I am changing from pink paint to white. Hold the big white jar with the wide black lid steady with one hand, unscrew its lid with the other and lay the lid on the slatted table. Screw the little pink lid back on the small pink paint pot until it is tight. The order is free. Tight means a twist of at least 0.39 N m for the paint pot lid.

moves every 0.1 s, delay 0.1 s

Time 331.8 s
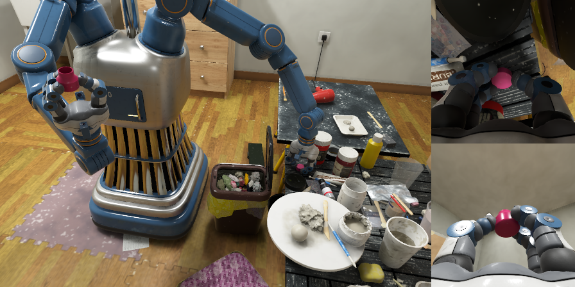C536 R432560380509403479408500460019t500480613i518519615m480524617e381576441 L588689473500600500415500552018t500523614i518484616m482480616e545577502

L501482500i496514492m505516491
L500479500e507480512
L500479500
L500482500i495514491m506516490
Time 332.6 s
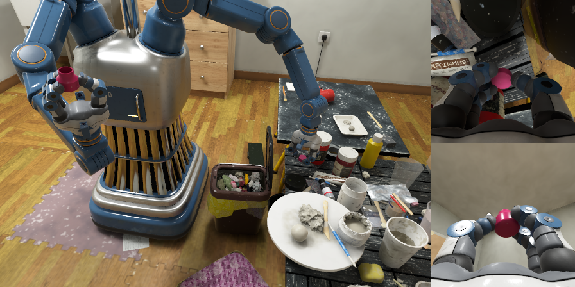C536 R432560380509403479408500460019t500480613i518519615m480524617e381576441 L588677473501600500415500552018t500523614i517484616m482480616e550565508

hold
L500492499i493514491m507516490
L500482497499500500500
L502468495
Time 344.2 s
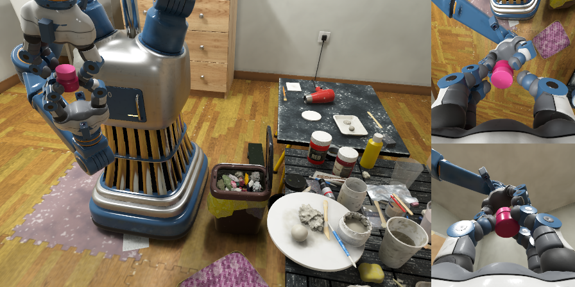C536 R432560380509403479408500460019t500480613i518519615m480524617e381576441 L433550377478596518597523494040t500532616i515469618m485469617e494507427

L500499502497500500500
Rm508482491 L500500503495500499500t500497500i500503500m500503500
L500499503496500499500t500495500i500506500m500505500
Lm500505500
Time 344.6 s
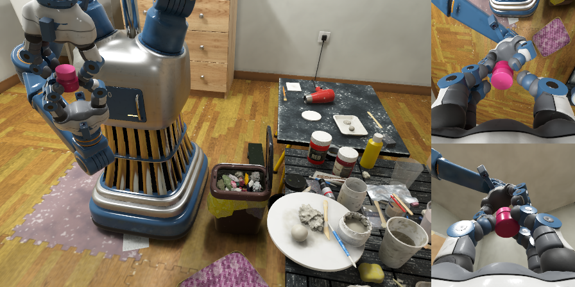C536 R432560380509403479408500460019t500480613i518519615m480524617e381576441 L433551378479597514597522493040t500532616i515469618m485469618e495506428

Lt500495500i500506500m500505500
L500500500t500495500i500506500m500506500
Lt500495500i500506500m500506500
Lt500501500i500506500m500506500
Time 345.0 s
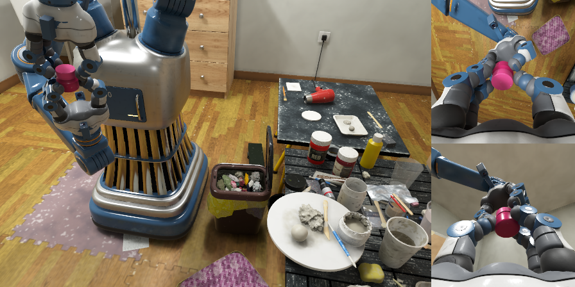C536 R432560380509403479408500460019t500480613i518519615m480524617e381576441 L433550378479597513597522493028t500526616i515476618m485475618e496505428

Lt500501500i500506500m500501500
Lt500498499i500502499m500502499
Lt500489495i500506496m500508496
Lt500481491i500512493m500514493
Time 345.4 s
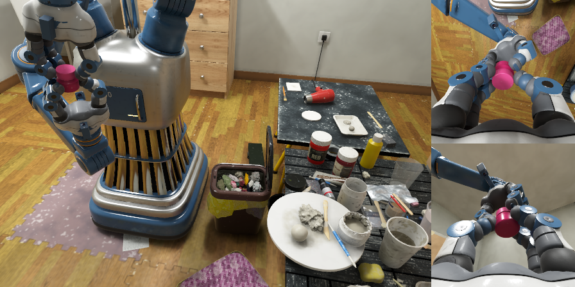C536 R432560380509403479408500460019t500480613i518519615m480524617e381576441 L433550378479597513597522493026t500527616i515480618m485477618e496505428

Lt500483491
L500499500499502500500
L500499500497514502500t500486492m502514493
L500499500495528504500
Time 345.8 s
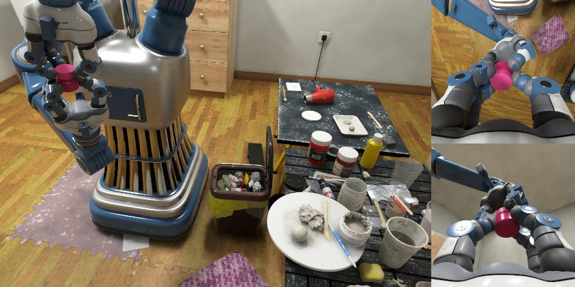C536 R432560380509403479408500460019t500480613i518519615m480524617e381576441 L433551378480597513597522492021t500523615i516480617m484478618e496505428

L500500499494534504500t500485492i498511494m504515493e499512494
L500499499494535504500t500484491i498512493m504516492
L500499499494535504500t500482489i497513492m506517490
Ri493489494 L500499499494535504500t500482489i498514491m507518490
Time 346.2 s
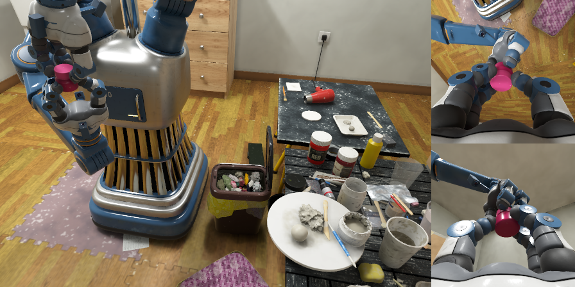C536 R432560380509403479408500460019t500480614i519518615m481524617e381576441 L433551378480597515581525447019t500522615i516482616m481479617e495509426

L499499499494535504500i499515491m509517490
L499499498494533504500i498513492m513518490
Ri491490495m503480490 L498499499496521503500i496511494m516518490e498507497
Rt500517490i493490495m500479490 Lt500487492m519519489
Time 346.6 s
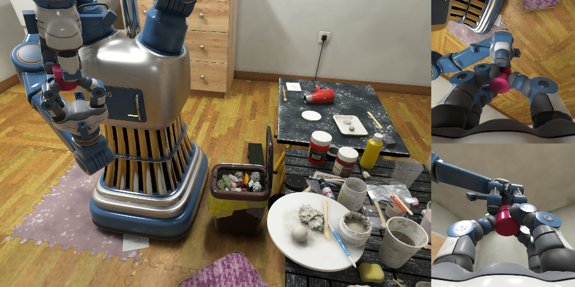C536 R432560380509403479408500461019t500480614i522517614m485526618e381576441 L434551377482597517543523413012t500518613i516486615m474479616e494511425

hold
Li495511493m521519487
hold
Rt500517489i492489495 Lt499488492i493510493m523520487
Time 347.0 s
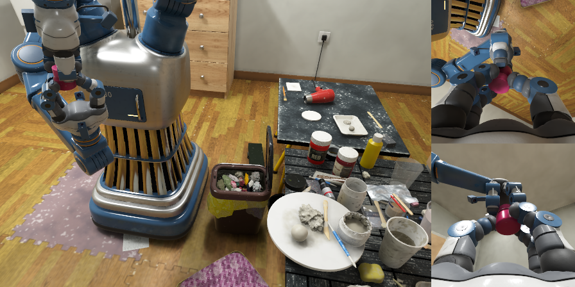C536 R432560380509403479408500462019t500480614i523517614m485527618e381576441 L433551377482597517538522410012t500517613i516485615m474479616e494513425

hold
Lt499487492i492510493m525520486
hold
Lt499487492i491510493m526520485
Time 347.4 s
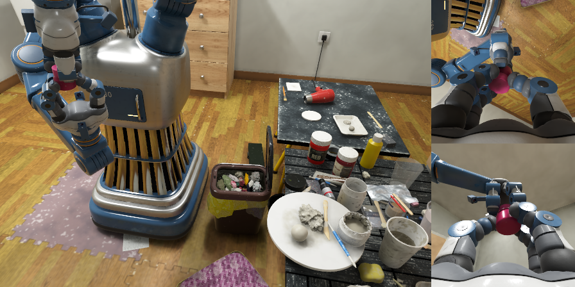C536 R432560380509403479408500462019t500481614i523517614m485527618e381576441 L433551377482597517538522410012t500518613i516486615m474479616e494513425

hold
hold
Lt499487492i489510493m527520485
Lt499487492
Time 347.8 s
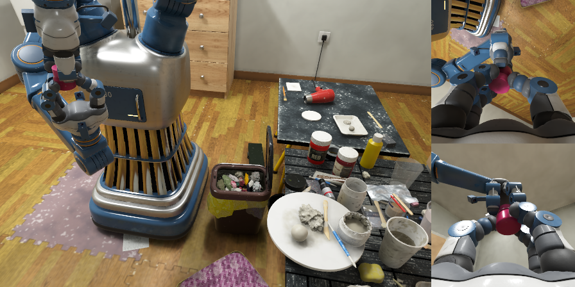C536 R432560380509403479408500462018t500481614i523517614m485527618e381576441 L433551377482597517538522410013t500518613i515486615m474479616e494513425

Lt499487492i488510493
L500500500500500500500t498487492
Lt498487492
L500499500t498487492i487510492m528519486
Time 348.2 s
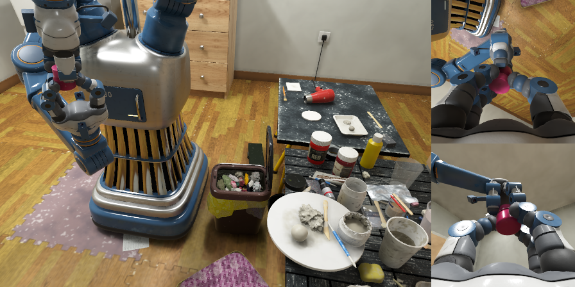C536 R432560380509403479408500461018t500481614i523517614m485527618e381576441 L433551377482597517538523410013t500518613i515486615m474479616e494513425

Lt498487492
L499499500t498488492i488510492m526519486
Lt499494497i494505497m512515493
Lt500501500i501500500m500501500
